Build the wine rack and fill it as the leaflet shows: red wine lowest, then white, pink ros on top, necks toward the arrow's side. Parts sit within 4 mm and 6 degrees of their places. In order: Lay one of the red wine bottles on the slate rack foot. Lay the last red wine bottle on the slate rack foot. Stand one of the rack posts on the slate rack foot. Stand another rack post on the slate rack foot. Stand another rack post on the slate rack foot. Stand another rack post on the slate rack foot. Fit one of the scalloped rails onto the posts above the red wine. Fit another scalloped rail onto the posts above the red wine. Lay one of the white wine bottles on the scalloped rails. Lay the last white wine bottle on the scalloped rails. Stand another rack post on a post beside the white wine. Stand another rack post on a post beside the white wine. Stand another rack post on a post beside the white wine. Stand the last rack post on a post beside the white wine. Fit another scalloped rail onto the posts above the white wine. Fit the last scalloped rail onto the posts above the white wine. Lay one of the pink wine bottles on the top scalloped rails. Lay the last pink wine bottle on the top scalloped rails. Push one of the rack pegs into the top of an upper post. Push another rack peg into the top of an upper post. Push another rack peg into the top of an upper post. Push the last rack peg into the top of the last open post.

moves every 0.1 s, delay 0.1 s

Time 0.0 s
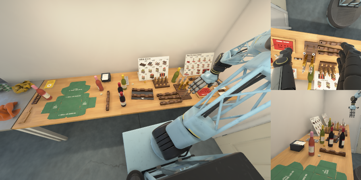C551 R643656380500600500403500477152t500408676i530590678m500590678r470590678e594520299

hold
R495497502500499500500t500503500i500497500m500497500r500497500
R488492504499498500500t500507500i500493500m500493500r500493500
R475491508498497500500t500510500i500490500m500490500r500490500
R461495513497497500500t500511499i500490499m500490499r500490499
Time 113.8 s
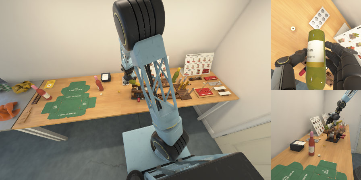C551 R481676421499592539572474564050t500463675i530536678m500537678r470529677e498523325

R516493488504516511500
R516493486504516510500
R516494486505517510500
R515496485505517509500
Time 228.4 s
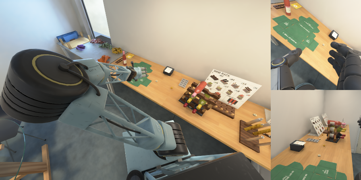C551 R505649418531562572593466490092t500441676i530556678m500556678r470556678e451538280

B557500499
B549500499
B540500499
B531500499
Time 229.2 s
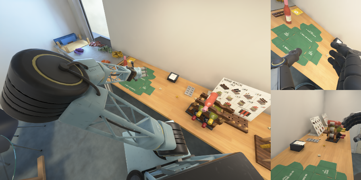C552 R505649418531562572593466490092t500441676i530556678m500556678r470556678e451538280

hold
hold
hold
hold
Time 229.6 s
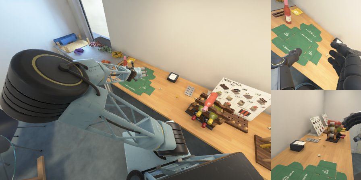C551 R505649418531562572593466490092t500441676i530556678m500556678r470556678e451538280

hold
R498495508500500501500
R496491516500501502500
R494493527499503507500
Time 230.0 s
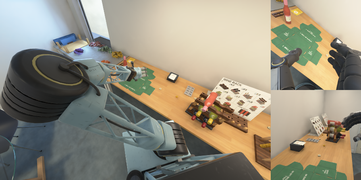C551 R505648419530562573594466490092t500441676i530556678m500556678r470556678e452538281

R492497534498506511500
R492499535497508515500
R493499531496509517500
R494498527496510518500e542480535
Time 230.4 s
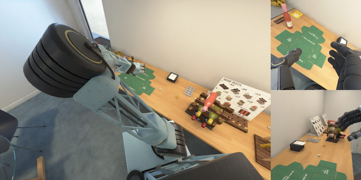C551 R501646431527567569596479483092t500441676i530556678m500556678r470556678e462531293

R494498526496510517500e535487532
R492499526496510517500e531491531
R493499526496511517500e530493531
R495499525496512516500e527496530
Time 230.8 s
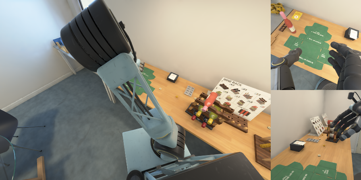C551 R498646442520576561595500469092t500441676i530556678m500556678r470556678e477525307

R495500525496512516500e524499529
R494501525496512516500e520502528
R494502525496512516500e516505528
R494503525496513515500e513507527
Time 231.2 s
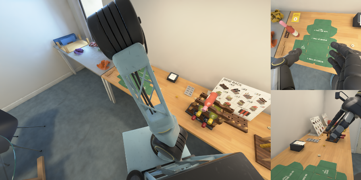C551 R496646453512583554586519452092t500441676i530556678m500556678r470556678e485525319

R494504524497513515500
R495505523497514514500
R496506523497514514500
R495508523498514515500
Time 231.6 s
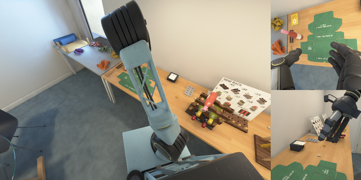C551 R493648462504588548569532435092t500441676i530556678m500556678r470556678e489529329

R496508523498514515500
R496509521498513514500
R495510521498513514500
R495512520499514515500
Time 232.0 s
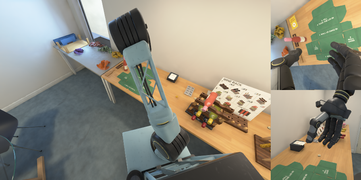C551 R490651472496589545547542422092t500441676i530556678m500556678r470556678e491534339

R497512521499514515500
R497513519499514515500
R496514519499514515500
R496516518499514515500
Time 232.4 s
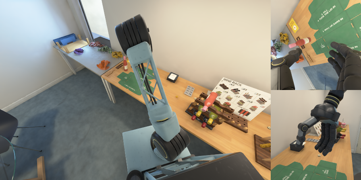C551 R488656480486588545521547414092t500441676i530556678m500556678r470556678e494540348

R496516517500513515500
R497517516500513515500
R497516516500513516500
R497518515500512516500
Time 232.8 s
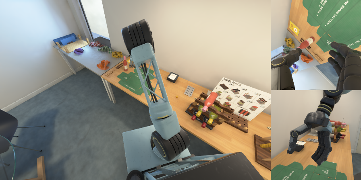C551 R486662487477585547494547412092t500441676i530556678m500556678r470556678e499545356

R498519515500512516500
R498519514500512516500
R498519514500511517500
R498521514500510517500
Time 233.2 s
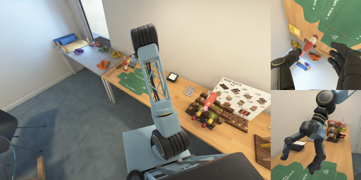C551 R485670494467579552468542415092t500441676i530556678m500556678r470556678e507549363

R498520514500510518500
R497521513499510518500
R497520513499509518500
R497522513499508518500e533525522
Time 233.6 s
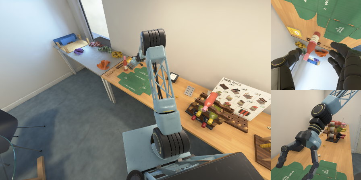C551 R484678500457570557446530421092t500441676i530556678m500556678r470556678e519556372

R497522514499508519500
R497524516499507520500
R495527518499506519500
R491530521499505515500
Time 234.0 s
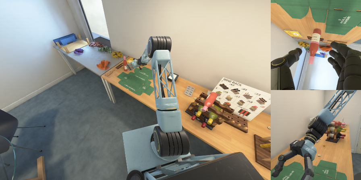C551 R482686506447559561432512428092t500441676i530556678m500556678r470556678e531567380

R488529523500503510500
R486523520500501506500
R487516515
R492507508
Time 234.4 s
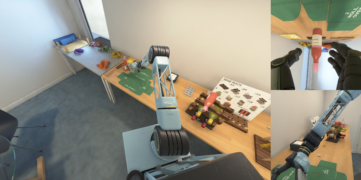C551 R478697515441551563427500432092t500441676i530556678m500556678r470556678e534584388

hold
R499500500
hold
hold
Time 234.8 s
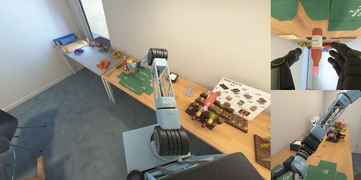C551 R476699518440550563427499431092t500441676i530556678m500556678r470556678e533588389

hold
hold
R499501500
hold
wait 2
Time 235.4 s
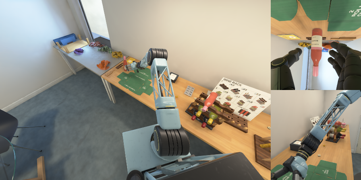C551 R475699518440550563427500431092t500441676i530556678m500556678r470556678e533588389

R494503504t500501500i500499500m500499500r500498500
R487509510t500505500i500496500m500495500r500495500
R480514515t500508500i500495500r500494500e484524506
R479516518t500510500i500495500m500495500r500495500e482529507
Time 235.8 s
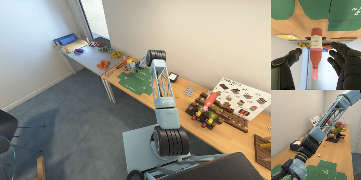C551 R472701520440550563427499431088t500443676i530554678m500554678r470553678e532591390

R478516520501501500500t500504500i500495500m500495500r500495500e482533507
R479517521t500504500i500495500m500495500r500496500
R482516519i500498500m500498500r500498500
R486512516t500510499i500496500m500496500r500495500
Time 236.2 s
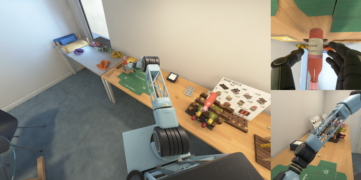C551 R463708528441550563427500432076t500449676i530549678m500549678r470548678e524604393

R490508512t500502500i500498500m500498500r500499500
R492506508t500506499i500496500m500496500r500496500
R495503504t500497500i500499500m500499500r500501500
hold
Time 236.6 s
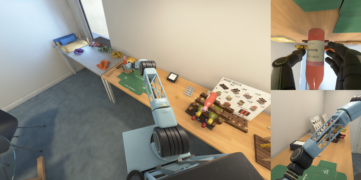C551 R459712533441550563427500432068t500454676i530546678m500546678r470545678e520614394

R501499501i500501500m500501500
hold
Rt500502500i500498500m500498500r500498500
Rt500506500i500494500m500494500r500495500
Rt500509500i500491500m500491500r500491500
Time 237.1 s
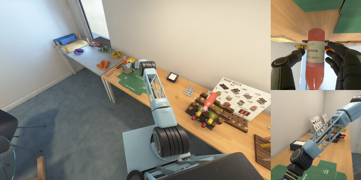C551 R459712533441550563427500432071t500452676i530546678m500546678r470546678e520615394

Rt500511500i500489500m500489500r500489500
Rt500512500i500488500m500488500r500488500
Rt500508500i500494500m500494500r500494500
Rt500510498i500496499m500495499
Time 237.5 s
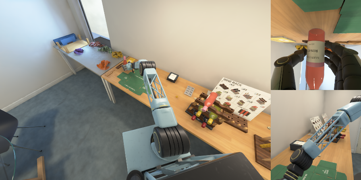C551 R459712533441550564427500432053t500460676i530536679m500537678r470535678e520615394

Rt500521494i500490497m500490497r500495498
Rt500530490i500485496m500484496r500490497
Ri500485496m500484496
Rt500531490i500482495m500481495r500487497
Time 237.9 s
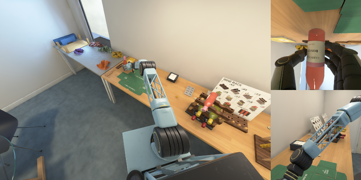C551 R459712533441550563427500432051t500462676i530536678m500537678r470532677e520615394

Rt500530490m500480495
hold
R500498499
R502488498
R505476496
R515463487501499499500e521455495
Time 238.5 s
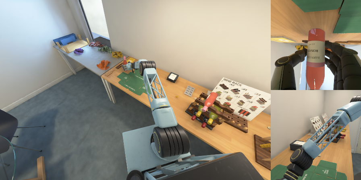C551 R459712532441550563427500432051t500463675i530536678m500537678r470532677e520614393

R526458475501499497500e533440492
R534456468501499495500e543434488
R535455465502498493500e540434482
R535456463502497491500e535436477
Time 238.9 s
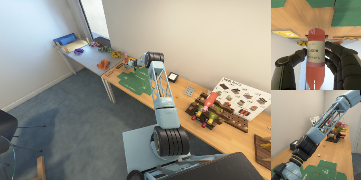C551 R468696525443551564427504432051t500463675i530536678m500537678r470532677e532592390

R535456463503496489500
R535455463503496487500
R536455463503496486500
R537454462502495486500
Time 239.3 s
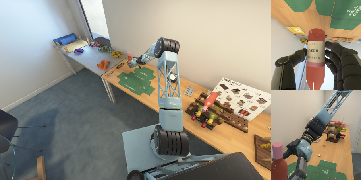C551 R483680510448556565431518430051t500463675i530536678m500537678r470532677e543567380

R540453461502495485500
R541454460502495485500
R541457458502495485500
R543461457501495485500
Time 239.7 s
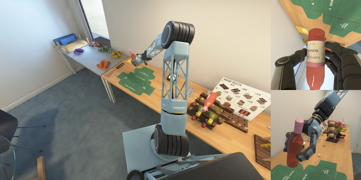C551 R498662494457564564441534427051t500463675i530536678m500537678r470532677e545544363

R546465455501495484500
R547469454501494484500
R548474452501494485500
R550480452500494485500
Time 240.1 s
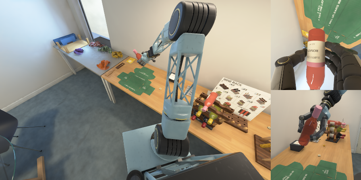C551 R516648476467570563456547424051t500463675i530536678m500537678r470532677e544526343

R551485451499494485500
R551489450499493485500
R551493450499493485500
R552496450499494485500
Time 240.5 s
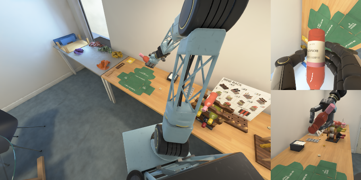C551 R536642457477576561473555421050t500463675i530536678m500537678r470532677e545516326

R551498450498494486500
R551499449497493486500
R552498449497493486500
R552498450497493486500
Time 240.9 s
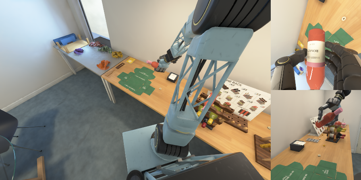C551 R557641436487580558493558419050t500463675i530536678m500537678r470532678e546510311

R551498450497493486500
R551499450496492486500
R551499450496492486500
R552499450495493486500
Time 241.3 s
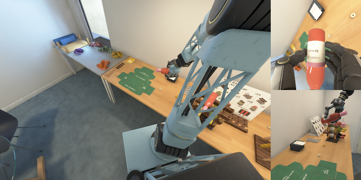C551 R578641416497584555513555417050t500463675i530536678m500537678r470532678e547506299

R552499449495493486500
R552498450495492486500
R552498449495492487500
R552499450494493487500
